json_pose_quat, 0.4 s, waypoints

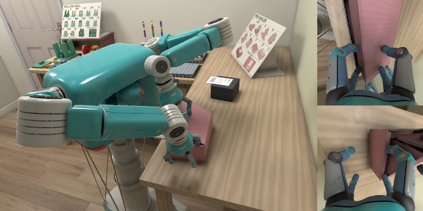R 408 -42 71, -15 40 -90, 43 85 31, 91, tips 0 -52 123, 54 0 123, 0 52 123, -51 0 123. L 332 49 124, 28 10 -95, 39 90 21, 67, tips 0 40 123, 41 0 123, 0 -40 123, -40 0 123. Base. Camera 749 -489 609, -59 62 -52, 76 64 -11
{"right": {"position": [0.408, -0.042, 0.071], "rotation": [0.119, -0.201, -0.954, -0.187], "gripper": 0.091, "thumb": [0.000, -0.052, 0.123], "index": [0.054, 0.000, 0.123], "middle": [0.000, 0.052, 0.123], "ring": [-0.051, 0.000, 0.123]}, "left": {"position": [0.332, 0.049, 0.124], "rotation": [0.127, 0.211, 0.966, 0.081], "gripper": 0.067, "thumb": [0.000, 0.040, 0.123], "index": [0.041, 0.000, 0.123], "middle": [0.000, -0.040, 0.123], "ring": [-0.040, 0.000, 0.123]}, "base": [0.000, 0.000, 0.000]}

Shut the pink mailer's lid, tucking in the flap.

{"right": {"position": [0.407, -0.044, 0.064], "rotation": [0.110, -0.199, -0.958, -0.175], "gripper": 0.088, "index": [0.041, 0.000, 0.124], "middle": [0.000, 0.049, 0.124], "ring": [-0.052, 0.000, 0.123]}, "left": {"position": [0.323, 0.047, 0.106], "rotation": [0.162, 0.209, 0.959, 0.104], "gripper": 0.066, "index": [0.038, 0.000, 0.123]}}
